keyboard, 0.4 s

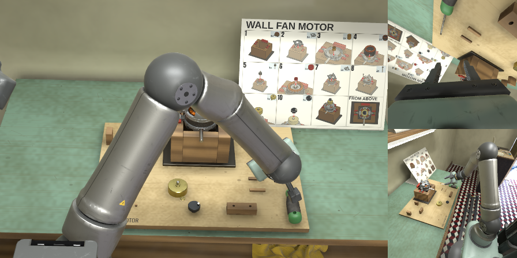R 221 1063 1137, -1 62 79, -82 45 -36, 56. Base. Camera 1191, 3 65 76, 100 -4 0

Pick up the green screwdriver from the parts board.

> d33 f19 s44 i16 e8 j14
